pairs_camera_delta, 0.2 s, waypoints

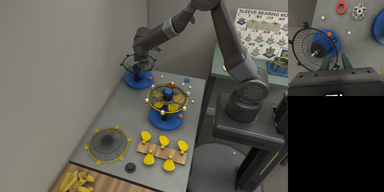R -13 -158 1170, -3 57 82, 21 80 -55, 36. Base. Camera 862, -2 -72 -69

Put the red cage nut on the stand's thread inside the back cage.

position x=+17 y=-15 z=-11 rotation rx=+0.1 ry=+0.1 rz=+0.1 grip=+36 | base forward=+0 left=+0 turn_left=+0.0
